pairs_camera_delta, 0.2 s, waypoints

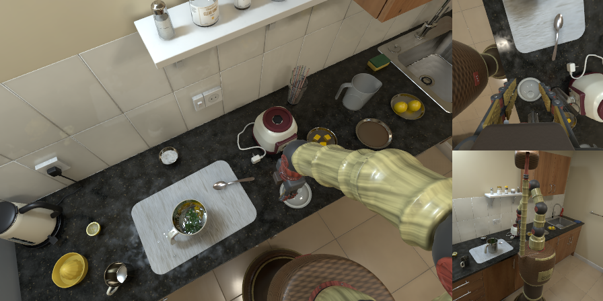R 196 130 857, 6 42 91, -29 -86 42, 54. Base. Camera 1062, -5 -42 -90

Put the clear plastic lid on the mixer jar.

position x=+42 y=-6 z=+32 rotation rx=+0.4 ry=+0.6 rz=+0.0 | base forward=+0 left=+0 turn_left=+0.0
